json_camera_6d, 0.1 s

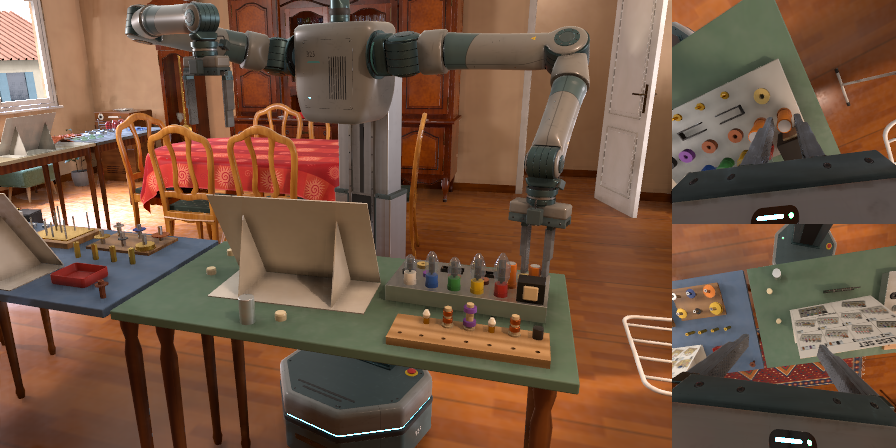R -333 -275 1463, 2 96 30, 81 15 -56, 128. L 475 109 1309, 2 96 29, 79 16 -59, 37. Base. Camera 1394, -2 -96 -29
{"right": {"position": [-0.333, -0.275, 1.463], "rotation": [0.580, -0.253, 0.775, 0.815, 0.155, -0.559], "gripper": 0.128}, "left": {"position": [0.475, 0.109, 1.309], "rotation": [0.611, -0.244, 0.753, 0.791, 0.160, -0.590], "gripper": 0.037}, "base": [0.000, 0.000, 0.000]}

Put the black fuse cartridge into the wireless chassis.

{"right": {"position": [-0.333, -0.275, 1.463], "rotation": [0.580, -0.252, 0.775, 0.815, 0.155, -0.559], "gripper": 0.128}, "left": {"position": [0.475, 0.102, 1.306], "rotation": [0.611, -0.245, 0.753, 0.791, 0.161, -0.590], "gripper": 0.037}, "base": [0.000, 0.000, 0.000]}
